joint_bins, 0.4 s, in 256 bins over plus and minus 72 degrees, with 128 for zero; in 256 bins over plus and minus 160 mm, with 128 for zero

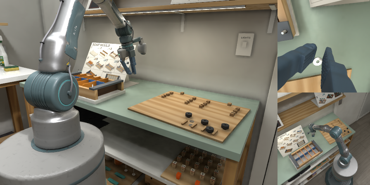R joints 1 23 98 -11 48 135, 614 -43 124, 18 -15 -97, 76 -61 24, 16. Torso joints 104. Base. Camera -437 -474 359, 89 34 -30, 35 -94 1

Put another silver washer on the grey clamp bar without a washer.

117 123 139 126 122 130 38 128 128 128 128
